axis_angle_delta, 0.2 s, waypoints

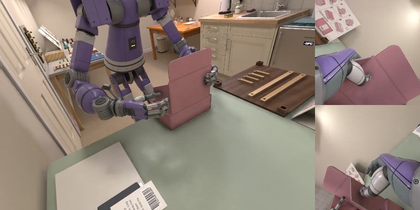R 516 -206 959, 22 98 0, 98 -22 0, 43, tips 15 18 124, 21 76 125, 4 76 125, -12 77 122. L 543 3 963, 33 -94 0, -94 -33 0, 0, tips 15 -44 121, 20 -57 123, 5 -57 123, -12 -61 120. Base. Camera 906 -501 1261, -68 48 -56, 64 75 -14

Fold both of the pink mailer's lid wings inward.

right position: -0.7 1.5 0.0; rotation: 0.64 -0.53 0.55 0.1; gripper: 4.4; thumb: 0.0 -0.1 0.0; index: 0.0 0.0 0.0; middle: 0.0 0.0 0.0; ring: 0.0 0.0 0.0
left position: 0.0 0.0 0.0; rotation: -0.93 0.36 0.08 0.2; thumb: 0.0 -0.8 -0.3; index: 0.0 1.4 -0.7; middle: 0.0 0.6 -0.3; ring: 0.0 0.0 0.0
base: 0.0 0.0 0.0
